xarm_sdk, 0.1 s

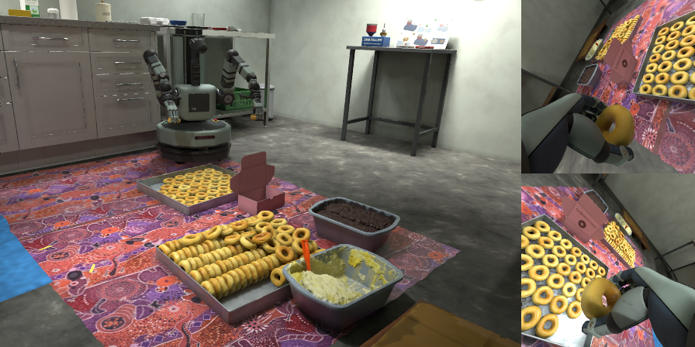R 507 -259 377, 0 0 -100, 100 8 0, 61, tips 13 2 105, 18 76 106, 3 76 105, -10 72 102. L 505 256 377, 0 0 -100, -100 9 0, 60, tips 12 -3 104, 18 -76 105, 3 -76 105, -11 -70 102. Base. Camera 2782 -773 834, -86 41 -31, 42 91 4
right.set_servo_cartesian([506.6, -259.1, 377.4, -179.9, 0.1, 94.7])
right.set_gripper_position(641)
right.move_thumb(12.7, 2.3, 105.2)
right.move_index(17.6, 75.6, 105.6)
right.move_middle(3.4, 75.7, 105.3)
right.move_ring(-10.4, 71.7, 102.4)
left.set_servo_cartesian([504.5, 256.0, 377.0, -179.8, -0.1, -95.4])
left.set_gripper_position(637)
left.move_thumb(12.3, -2.6, 104.2)
left.move_index(18.1, -75.7, 105.3)
left.move_middle(3.3, -75.6, 105.4)
left.move_ring(-10.5, -70.4, 101.8)
base.move(0.0, 0.0, 0.0)

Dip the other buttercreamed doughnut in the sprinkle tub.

right.set_servo_cartesian([506.1, -258.6, 378.6, -180.0, 0.2, 94.7])
right.set_gripper_position(605)
right.move_thumb(12.7, 4.6, 105.4)
right.move_index(17.6, 74.7, 105.9)
right.move_middle(3.4, 74.7, 105.2)
right.move_ring(-10.5, 72.4, 102.4)
left.set_servo_cartesian([504.0, 256.6, 377.4, -179.7, -0.2, -95.4])
left.set_gripper_position(603)
left.move_thumb(12.4, -4.3, 104.3)
left.move_index(18.1, -73.8, 105.4)
left.move_middle(3.3, -75.1, 105.4)
left.move_ring(-10.5, -70.1, 101.8)
base.move(-4.0, 29.0, -1.1)
